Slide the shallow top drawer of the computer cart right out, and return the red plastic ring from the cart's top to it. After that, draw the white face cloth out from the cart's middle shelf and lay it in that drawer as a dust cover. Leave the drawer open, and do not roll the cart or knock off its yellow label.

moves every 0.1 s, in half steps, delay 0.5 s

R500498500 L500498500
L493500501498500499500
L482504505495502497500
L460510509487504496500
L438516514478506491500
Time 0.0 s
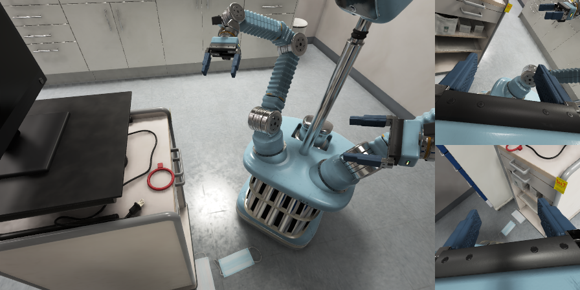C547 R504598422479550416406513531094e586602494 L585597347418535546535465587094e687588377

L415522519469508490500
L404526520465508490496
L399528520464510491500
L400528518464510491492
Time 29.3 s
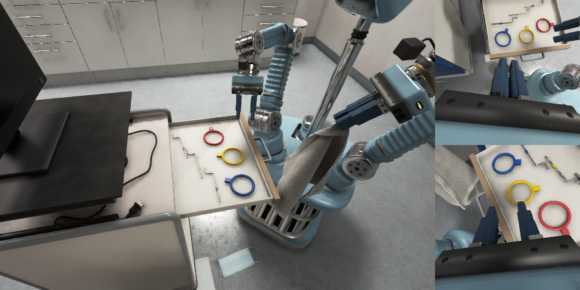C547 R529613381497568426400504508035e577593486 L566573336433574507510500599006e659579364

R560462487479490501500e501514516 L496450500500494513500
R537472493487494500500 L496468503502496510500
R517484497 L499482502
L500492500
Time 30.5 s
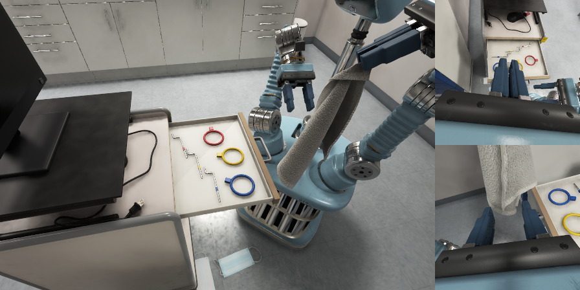C547 R563596373508547412400500491046e581601494 L563543339418557501501500600006e641577369

hold
hold
hold
hold
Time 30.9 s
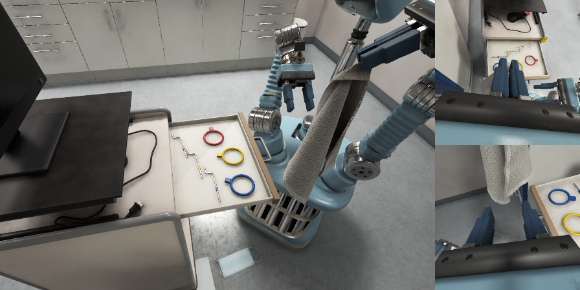C547 R563596373508547412400500491046e580601494 L563543338418557501501500600006e641577369

hold
hold
hold
hold
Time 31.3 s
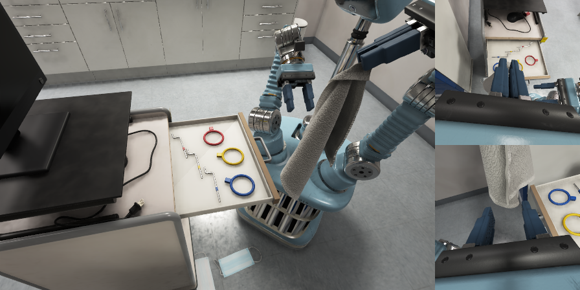C547 R563596373508547412400500491046e580601494 L563543338418557501501500600006e641577369

hold
hold
hold
hold
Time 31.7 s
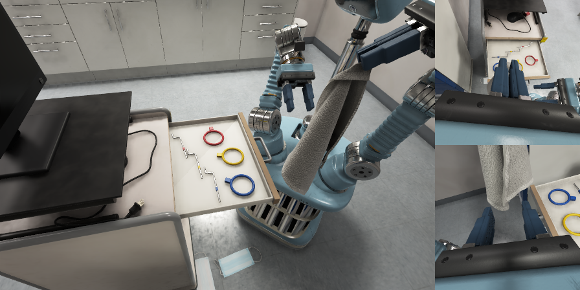C547 R563596373508547412400500491046e580601494 L563543338418557501501500600006e641577369

hold
hold
hold
hold
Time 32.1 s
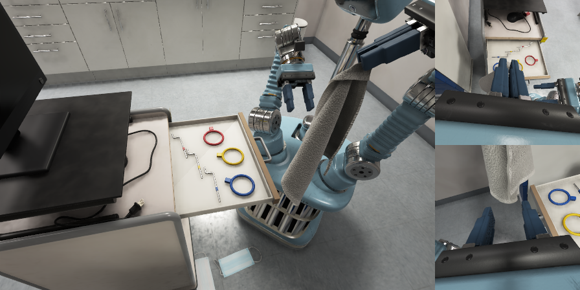C547 R563596373508547412400500491046e580601494 L563543338418557501501500600006e641577369

hold
hold
hold
hold
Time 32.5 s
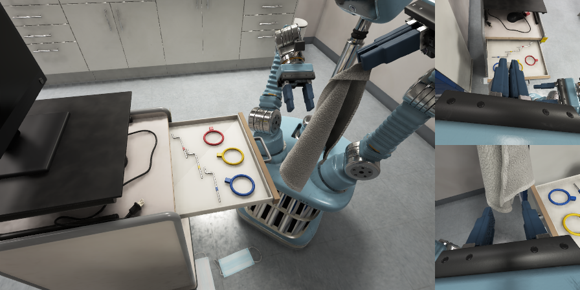C547 R563596373508547412400500491046e580601494 L563543338418557501501500600006e641577369

hold
hold
hold
hold
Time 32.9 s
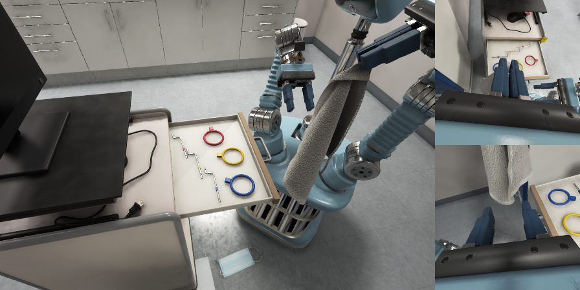C547 R563596373508547412400500491046e580601494 L563543338418557501501500600006e641577369

hold
hold
hold
hold
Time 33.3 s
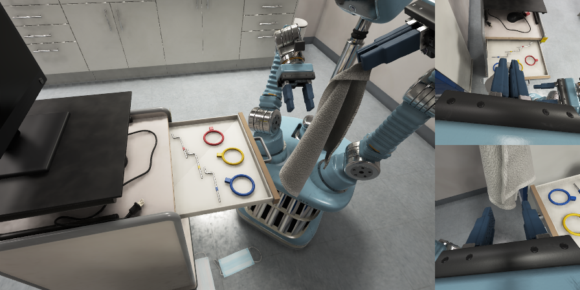C547 R563596373508547412400500491046e580601494 L563543338418557501501500600006e641577369

hold
hold
hold
hold
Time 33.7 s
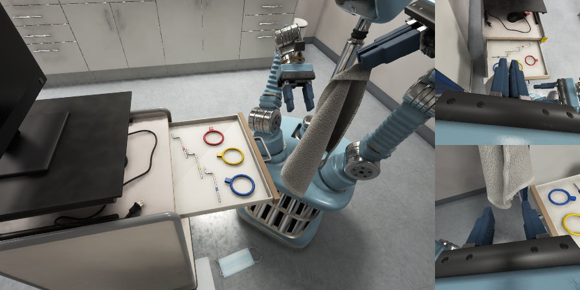C547 R563596373508547412400500491046e580601494 L563543338418557501501500600006e641577369

hold
hold
hold
hold
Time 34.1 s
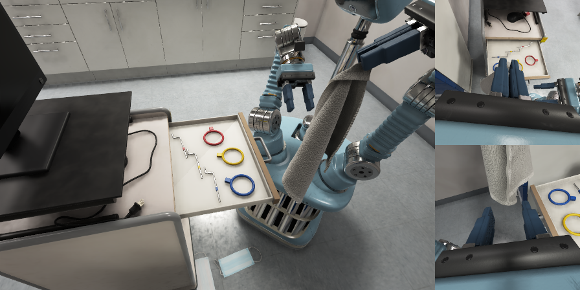C547 R563596373508547412400500491046e580601494 L563543338418557501501500600006e641577369

hold
hold
hold
hold
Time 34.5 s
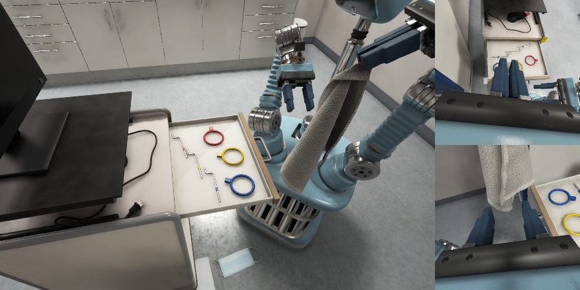C547 R563596373508547412400500491046e580601494 L563543338418557501501500600006e641577369

hold
hold
hold
hold
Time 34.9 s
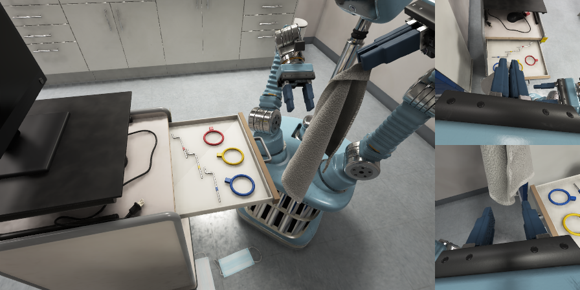C547 R563596373508547412400500491046e580601494 L563543338418557501501500600006e641577369

hold
hold
hold
hold
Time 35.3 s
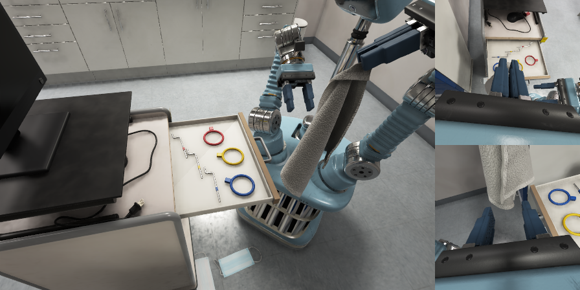C547 R563596373508547412400500491046e580601494 L563543338418557501501500600006e641577369

hold
hold
hold
hold
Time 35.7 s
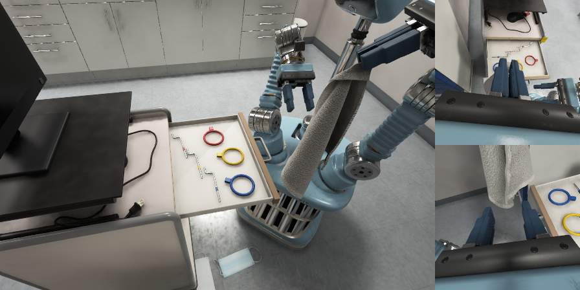C547 R563596373508547412400500491046e580601494 L563543338418557501501500600006e641577369

hold
hold
hold
hold
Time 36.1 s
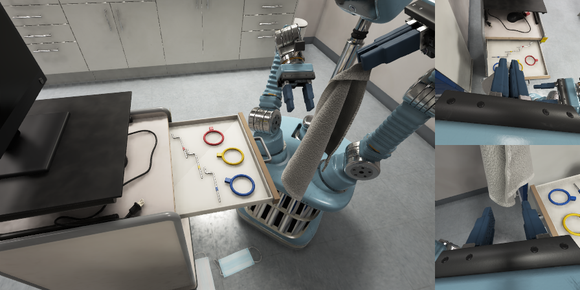C547 R563596373508547412400500491046e580601494 L563543338418557501501500600006e641577369

hold
hold
hold
hold
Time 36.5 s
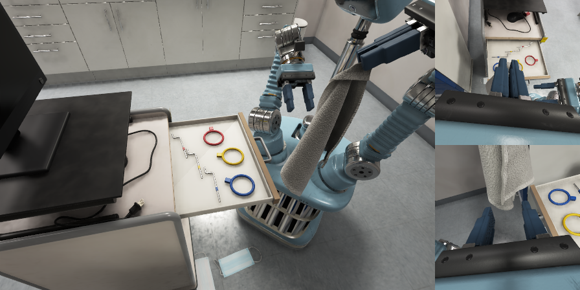C547 R563596373508547412400500491046e580601494 L563543338418557501501500600006e641577369

hold
hold
hold
hold
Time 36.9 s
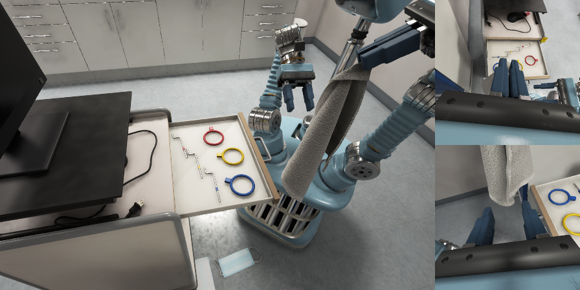C547 R563596373508547412400500491046e580601494 L563543338418557501501500600006e641577369

hold
hold
hold
hold
